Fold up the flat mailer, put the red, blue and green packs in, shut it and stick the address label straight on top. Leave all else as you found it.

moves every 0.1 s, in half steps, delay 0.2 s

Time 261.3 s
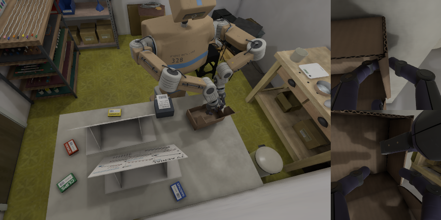C559 R592723387544589510583455534048t500466646i500530647e508643381 L600735397517591462594497534003t500510644i500490645e628640439

R498498502 Lt500490495i500510496
Lt500487493i500515494
Lt500486493i500516493
Lt500485492i500518492
Lt500490496i500509497
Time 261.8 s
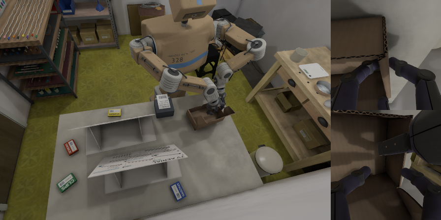C559 R593724388545589510583455533049t500467646i500533647e509643381 L600735397517591462594497534005t500511645i500489646e628640439

Lt500493497i500506499
hold
Lt500491496i500508497
Lt500489495i500512495
R500500504500498500500 Lt500491496i500510496
R500502506500496500500 Lt500494497i500506498
R500506506
R500510506500498500500
R498512504
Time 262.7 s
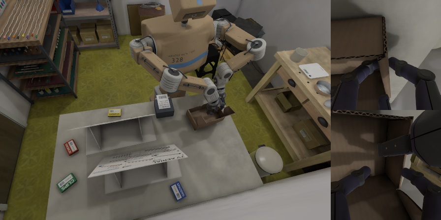C559 R593725388544589511582455535049t500467646i500533647e509644381 L600735397517591462594497534005t500511645i500489646e628640439

R494514502
R490518501
R490522501 Lt500493497
R490522501i500494501 Lt500491496i500509496
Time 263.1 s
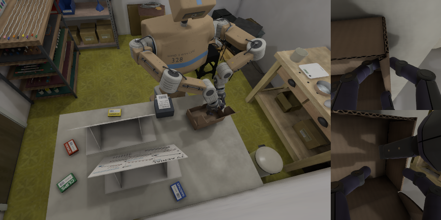C559 R593727388546588512581453535054t500467646i500538646e508646381 L600735397517591462594497534005t500511645i500490646e628640439

R492522501i500491501 Lt500489495i500511495
Ri500487501 Lt500487494i500513494
R494518502i500484501 Lt500486493i500515493
Ri500481501 Lt500484492i500517492
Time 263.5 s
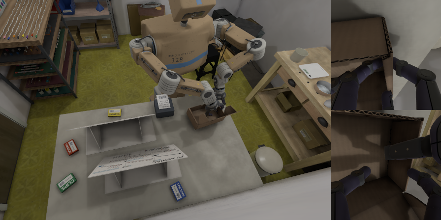C559 R592728388547587512580452535061t500467646i500544646e507647380 L600735397517591462594497535004t500511645i500490645e628640439

Ri500479501
Ri500476500
Ri500475499
Ri500473498
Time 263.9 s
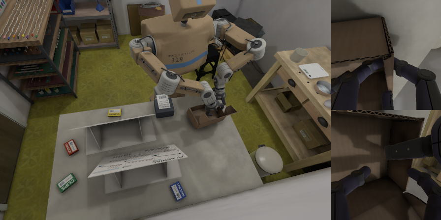C559 R592728388548587513580451535060t500467646i500544647e507647379 L600735397517591462594497535004t500511645i500491645e628640439

Ri500472498
Ri500471497
Ri500471497
Ri500471496 L498498502
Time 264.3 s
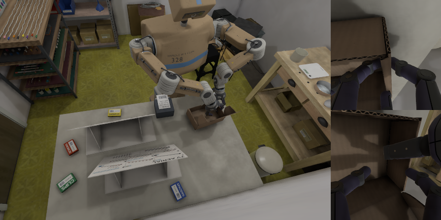C559 R592727388548587513580451535057t500467646i500540647e507647379 L600735397517591462594497535004t500511644i500490645e628640439

R492524501i500471496
R492526501i500471496 L498500502
R490530501i500470496 L498502502
R490536501i500470495 L498504502
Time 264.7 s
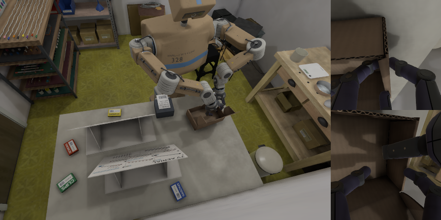C559 R592727388548587513579450535054t500467646i500538647e506647379 L600735397517591462594497534004t500510644i500490646e628640439

R488540501i500469495 L498506502
R488540501495500512500i500467495 L498508502500500500500t500486494
R488542501i500466494 L498510502
R490540501i500465494 L498512502
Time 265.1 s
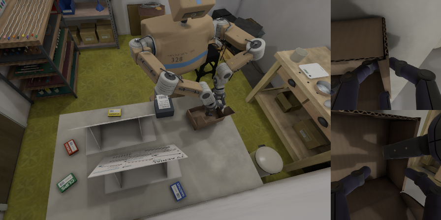C559 R592728388550586513579449535056t500467646i500539647e506648379 L600735397517591461594497535003t500510644i500490646e628640439

Ri500463493
Ri500462493 L500512502
Ri500461492
Ri500460492
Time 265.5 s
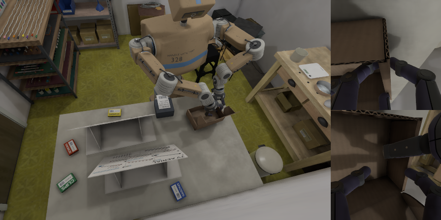C559 R592728388551585514578448535056t500467646i500539647e505648378 L600736397518590461594496535003t500511644i500491645e628641439

Ri500460491
hold
Ri500459491
R490534501 Lt500493497i500509497
R492530503 L500508504502498500500t500501500i500501500
R494518504 L500506504502496500500t500502500i500498500
R496502504 L502502504t500504500i500496500
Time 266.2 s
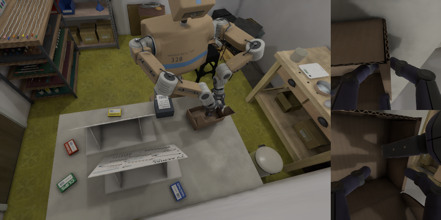C559 R592728388550585514578448535054t500467646i500537646e505648378 L600736397518591462594497535005t500512645i500490645e628641439

R490486501i500463490 L502494506t500509500i500490500
R480472498i500473492 L500486504t500510501i500488501
R470452496i500517505 L498472504
R455452488i500529508e465462483 L496456504i500495501
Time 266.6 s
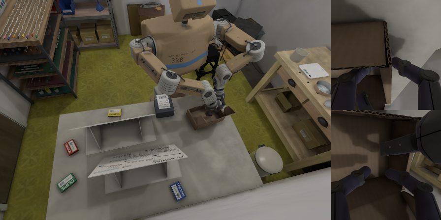C559 R592726388546588512581453535020t500467646i500503639e507646379 L600737397518591462593497536017t500518645i500484645e628642439

R455464486i500528507e463468483 L496446502
R465476487 L498438502
R478486494 L500444502
Ri500503500 L500460502
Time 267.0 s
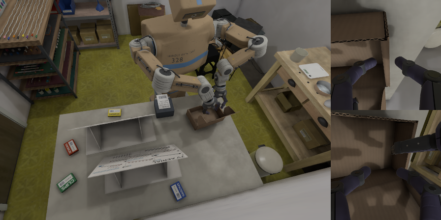C559 R583717385545589511581454536047t500467646i500530647e498638375 L600725397518591462593497536030t500523646i500477647e628633441

L500474502
hold
hold
hold
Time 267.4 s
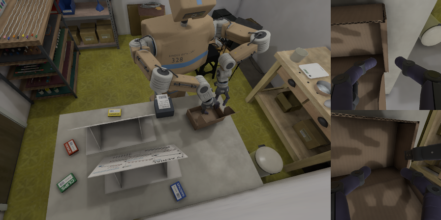C559 R582716384545589511582454536049t500467646i500532647e497637375 L600720397518591462593497536030t500523646i500477647e629629442

L498498502
hold
R496498500 L496498500
hold
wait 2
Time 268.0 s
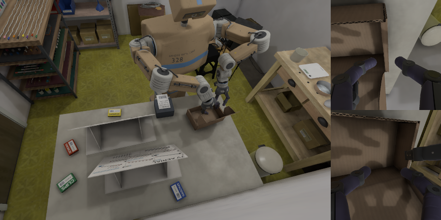C559 R582716384545589511582454536049t500467646i500533647e497637375 L600720397518591462593496536030t500523646i500477647e628629442

R490488503t500495500i500505500 L508492507t500507500i500494500
R479476506t500486500i500514500 L521484512t500519500i500482500
R459462505496502500500 L540478521498500500500t500530500i500471500e538484533
R438452501492502501500 L560476533496500500500t500528500i500470500
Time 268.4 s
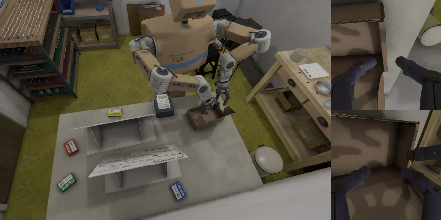C559 R580714384545589511582454536059t500462646i500537647e495636374 L602718398518591462593497536042t500530646i500471647e630628444

R420446494488504501500 L577476544494502498500t500519500
R407448487484506503500 L588480551494502498500t500509500i500489499
R397448482482506503500e416450499 L596484554492502497500
R397452480480506502500 L596488556492502497500
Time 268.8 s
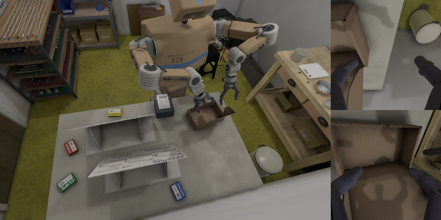C559 R566705383545589503583457537077t500453646i500546647e485630372 L616714405518589459594497535097t500557646i500444647e641626453

R393452478480508504500 L598488558492502497500
R397454478480508504500 L594490555492502497500e557534641
R407458479482508503500 L594490553492502497500e539542643
R417464481484506503500 L596488556492502497500e523550646
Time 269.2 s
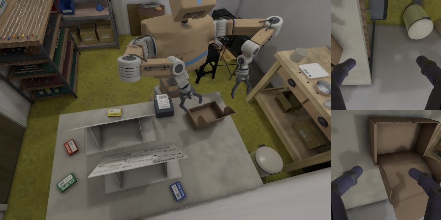C559 R541693377543589485585465538077t500453646i500546647e460618374 L640712418518586453594498533101t500559646i500441646e661632487

R441474487488504503500 L596488556492502497500e505554639
R462482493494504504500 L598488556492502497500
R482490497498502502500 L598490556492502497500
L594490555490504497500
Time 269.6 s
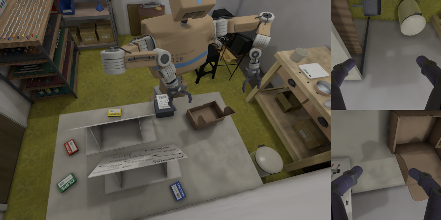C559 R528688374542587476587469538077t500453646i500546647e448615378 L661709430518583447595500532101t500559646i500441646e663643518

L596488556490504495500
L594488555492502495500
L596488556492502497500e479528536
L594488555492502497500e486522523
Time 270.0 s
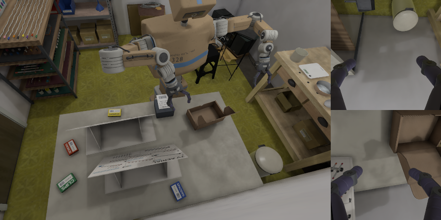C559 R528687374542588475587469538077t500453646i500546647e448615378 L682708441518579441596500529101t500559646i500441646e657653535

L580488548492502495500e493512511
R496498500 L569490541494502496500e498500504
L548492528496500498500e502498496
L529492518
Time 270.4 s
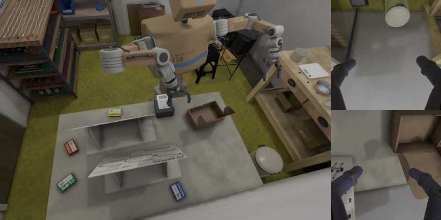C559 R528687374541588475587469538077t500453646i500546647e448615378 L700706451518575436596501527101t500559646i500441646e655656539

L511494509
L502496502500500498500
hold
hold
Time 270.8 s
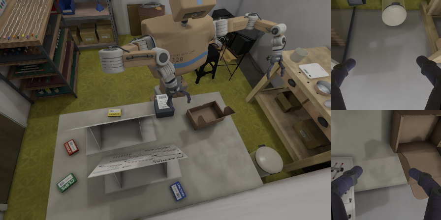C559 R528687374541588475587469538077t500453646i500546647e447615378 L706705454518574435596500527101t500559646i500441646e655656538

L496496502
hold
hold
R496498502
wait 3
B500500497
B500499488
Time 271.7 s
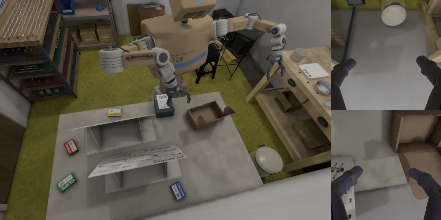C559 R527687374541588475587469538077t500453646i500546647e447615378 L706705454518574435596500527101t500559646i500441646e655656538

B500499476
B499498464
B499498452
B499497442
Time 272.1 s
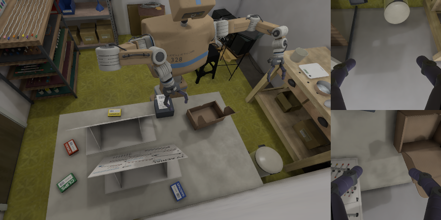C559 R522687374540588473589469534077t500453646i500546647e444616381 L704705445515574435598500522101t500559646i500441646e657656533

B499497434
B498496430
B498496425
B498496425
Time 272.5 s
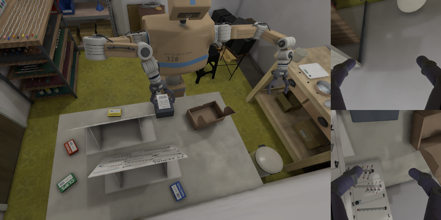C559 R502687376535588466594469517077t500453646i500546647e427616396 L694705413503574433600500504101t500559646i500441646e663656511

B498497426
B498497430
B499497435
B499497445
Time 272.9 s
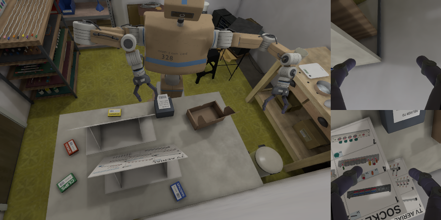C559 R478687384526588459595469495077t500453646i500546647e410616421 L673705377487574434598500481101t500559646i500441646e666656479

B499497453
B499498464
B500499475
B500500488
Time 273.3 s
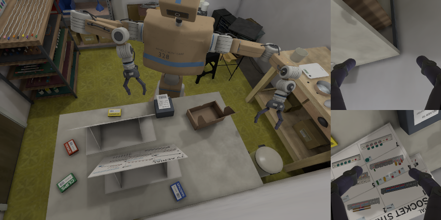C559 R462687394519588456593469479077t500453646i500546647e400615445 L653705353477574437594500465101t500559646i500441646e662656451

B500500493
B501500486
B503501473
B504501461
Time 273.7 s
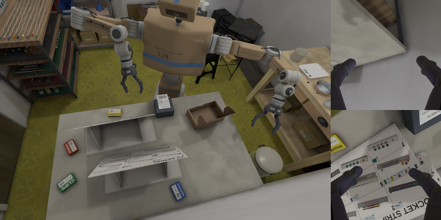C559 R458687396517588455592470475077t500453646i500546647e398615450 L648705348474574438592500461101t500559646i500441646e660656445

B505501450
B506501441
B506501433
B507501428
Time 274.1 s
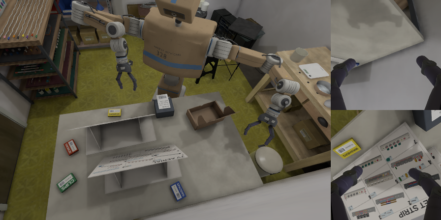C559 R447687404510588453587469462077t500453646i500546647e395616466 L627705328465574443585500448101t500559646i500441646e654656423

B507501426
B507501424
B507501425
B507501429
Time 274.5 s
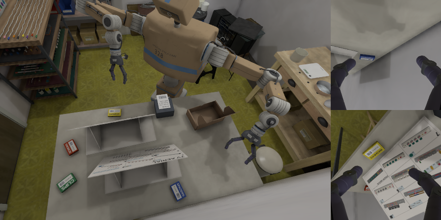C559 R434687417501588452578469446077t500453646i500546647e395616485 L596705308455574451574500432101t500559646i500441646e643656400

B507501437
B506501444
B504500453
B503500466
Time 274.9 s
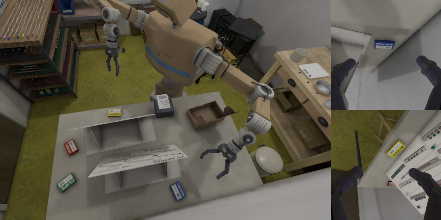C559 R423687434491588453565469431077t500453646i500546647e399616508 L559705293445574461558500419101t500559646i500441646e624656372

B502500477
hold
hold
hold
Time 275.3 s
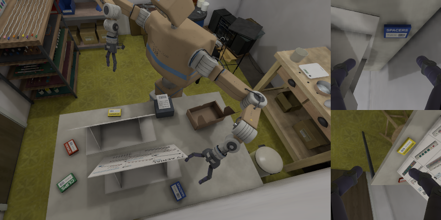C559 R419687442486588454559469425077t500453646i500546647e404615521 L542705290442574466550500414101t500559646i500441646e611656360

hold
hold
L496504494
L491516483
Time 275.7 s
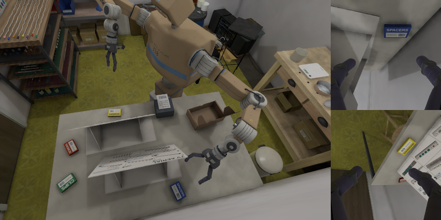C559 R419687442487588454559469425077t500453646i500546647e403615520 L542705290442574466550500414101t500559646i500441646e611656360

L484528471
L481540458
L478544452
L478544454
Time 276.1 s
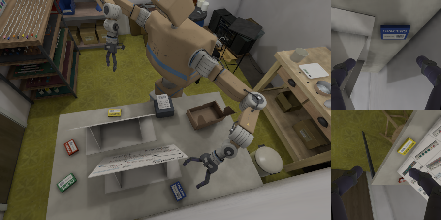C559 R419687442487588454559469425077t500453646i500546647e403615520 L539712283442574467550500414101t500559646i500441646e606652355

L485532467498500500500
L490520479
L495506492
L498498500500500500500
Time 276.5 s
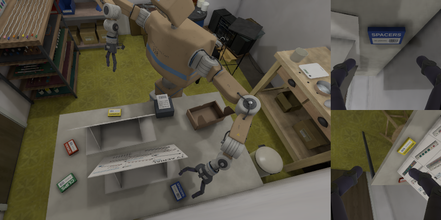C559 R419687442487588454559469425077t500453646i500546647e403615520 L535720274442574467550500413101t500559646i500441646e596649349

hold
hold
hold
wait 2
L500494504
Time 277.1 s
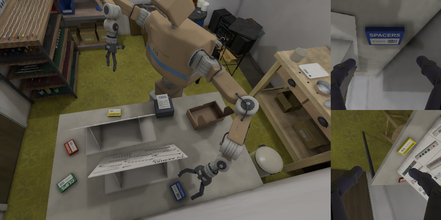C559 R419687442487588454559469425077t500453646i500546647e403615521 L535721274442575467550500413101t500559646i500441646e595649348

hold
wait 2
L496504502
L492514499
L486526495
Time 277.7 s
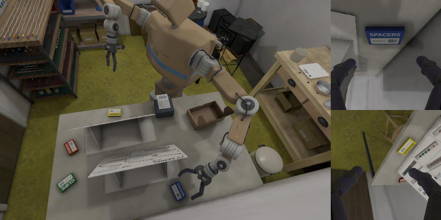C559 R419687442487588454559469425077t500453646i500546647e403615520 L535721274442574467550500413101t500559646i500441646e595649348

L483538491
L481542490e461524481
L481540492
L484532497
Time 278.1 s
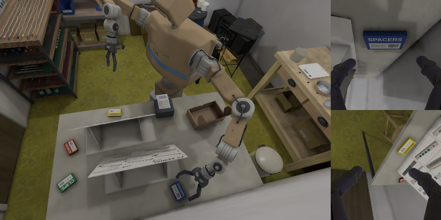C559 R419687442487588454559469425077t500453646i500546647e403615520 L532727272442575467550500413101t500559646i500441646e590650346

L488524497
L490518497
L490516497
L494510500
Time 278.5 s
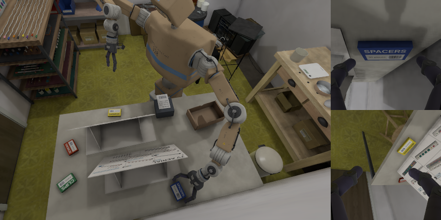C559 R419687442487588454559469425077t500453646i500546647e403615520 L528735270442575467550500413101t500559646i500441646e584655343

L496506500
hold
hold
L500496504
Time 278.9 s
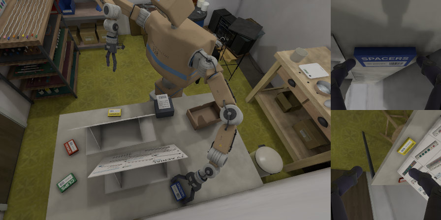C559 R419687442487588454559469425077t500453646i500546647e403615521 L527739270442575467550500413101t500559646i500441646e581658342

hold
Lt500492500i500505500
hold
Lt500494500i500505500
Lt500499500i500506500
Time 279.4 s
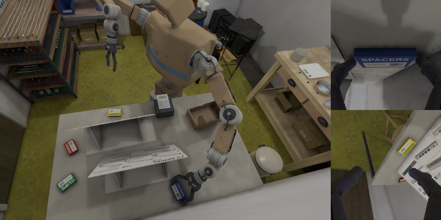C559 R419687442487588454559469425077t500453646i500546647e403615520 L526739270442574467550500413096t500556646i500443646e581658343

Li500506500
Li500506500
Lt500498500i500506500
Lt500496500i500506500
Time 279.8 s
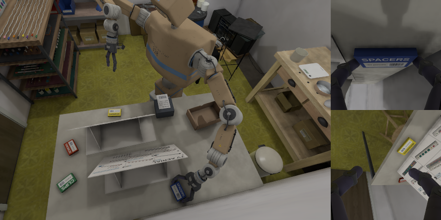C559 R419687442487588454559469425077t500453646i500546647e403615520 L526739270442574467550500413085t500552646i500451646e581658342

Li500501500
Lt500498500i500505500
Lt500495500i500511500
Lt500492500i500516499
Lt500491500
Lt500489500i500515499
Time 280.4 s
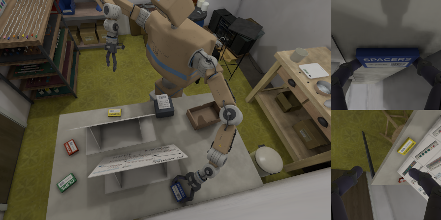C559 R419687442487588454559469425077t500453646i500546647e403615520 L526739270442574467550500413080t500551646i500455646e581658342

Lt500488500
hold
Lt500489500i500515499
R500498504
R489502511500498502500 L500492502
R476506522500496504500 L500488502
R455512537502496506500 L500484504
R434518551501494510500 L502480506
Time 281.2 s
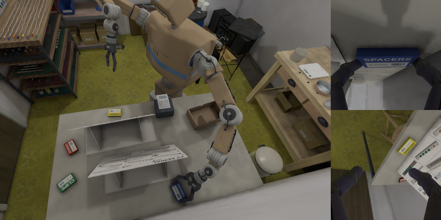C559 R418688443486587454560470426077t500453646i500546647e403617524 L526738269442574467550500413079t500550646i500455646e581657343

R419524562501490512500 L504470506
R415526566501490514500 L504462506
R412526567501490516500 L505456510
R410526567503490516500e516546573 L511450515500498500500
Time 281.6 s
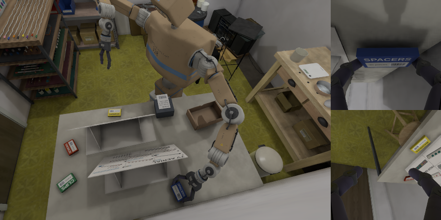C559 R405692452483587453565474429077t500453646i500546647e402625536 L527735270442574467550500413079t500550646i500455646e583655343

R412526567503490514500 L515442519
R410526567501490514500 L516438523500498500500
R410526567501490516500 L518436525500496500500
R410526567503490516500 L520434526500496500500
